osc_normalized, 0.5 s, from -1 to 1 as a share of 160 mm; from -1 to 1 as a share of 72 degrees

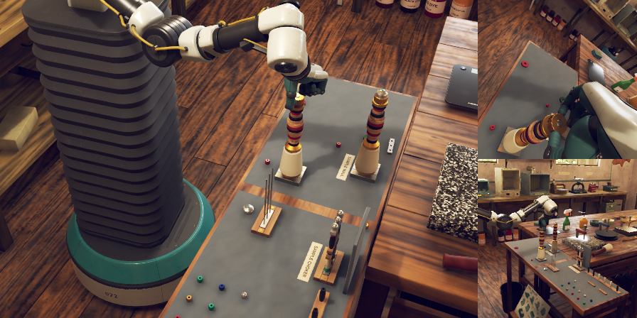R 600 -264 1090, 0 0 -100, 27 96 1, 13, tips 17 26 106, 18 66 107, 7 43 70, -10 40 62, -20 39 57. Base. Camera 778 -1330 1895, -21 71 -67, 96 29 1

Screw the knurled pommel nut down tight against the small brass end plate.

[-0.002, -0.007, -0.004, -0.004, 0.002, -0.590, 1.00, 0.001, 0.003, 0.001, 0.002, -0.006, -0.001, 0.000, 0.001, -0.027, 0.001, -0.001, -0.016, -0.003, 0.000, -0.015, 0.000, 0.000, 0.000]
